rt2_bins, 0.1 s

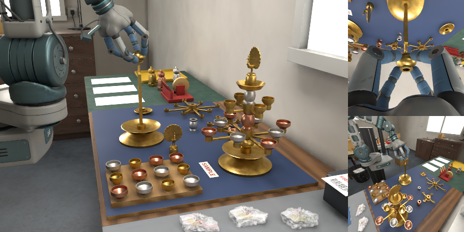R 434 160 299, 52 19 -83, 31 86 39, 32, tips 0 -25 157, 25 0 157, 0 27 157, -26 0 156. Base. Camera 270 -872 460, 25 91 -33, 96 -27 0

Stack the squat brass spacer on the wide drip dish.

0 129 128 123 127 132 128 227 128 128 128 128 128 128 128 128 128 128 128 128 128 128 128
